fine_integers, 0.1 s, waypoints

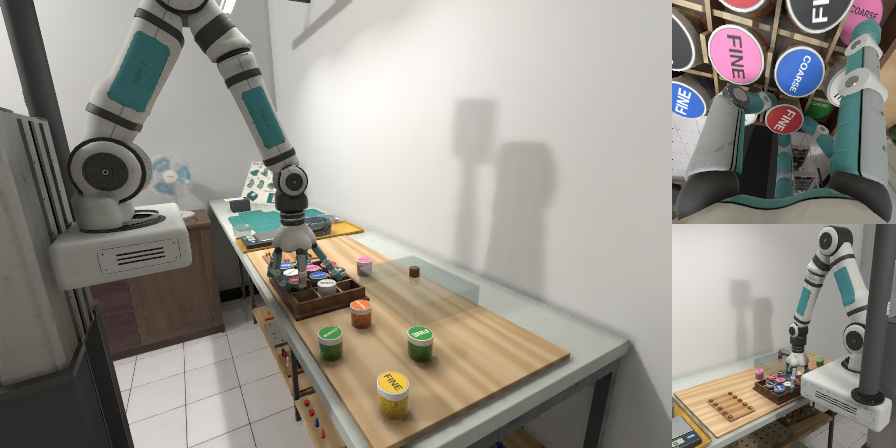R 399 -36 927, 0 0 -100, -69 -72 0, 41, tips 0 -28 146, 100 -33 140, 17 24 146, -16 23 146, -89 -29 145. Base. Camera 138 -745 1264, 45 85 -25, 88 -48 -4
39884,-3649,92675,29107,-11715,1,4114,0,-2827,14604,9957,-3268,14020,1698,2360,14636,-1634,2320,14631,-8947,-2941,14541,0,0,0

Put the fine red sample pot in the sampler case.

39894,-3642,92561,29110,-11713,10,4338,0,-2935,14605,9950,-3275,14034,1758,2489,14640,-1686,2453,14652,-9087,-2993,14417,-36,5,0
